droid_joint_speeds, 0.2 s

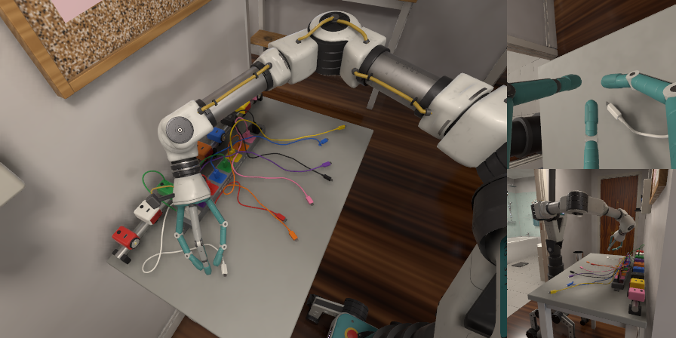R joints 101 28 -102 94 139 -67 99, 487 74 78, -48 53 -70, 47 -52 -71, 26, tips 0 -20 200, 17 10 199, -16 9 199. Torso joints 276. Base. Camera 277 201 681, 32 -53 -79, -88 -47 -4

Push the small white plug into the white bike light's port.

[-0.02, 0.04, -0.01, 0.05, -0.02, 0.08, 0.04, 0.85, 0.000, 0.000, 0.000, 0.000, 0.000, 0.000, 0.000, 0.000, 0.000, 0.000, 0.000, 0.000, 0.00]
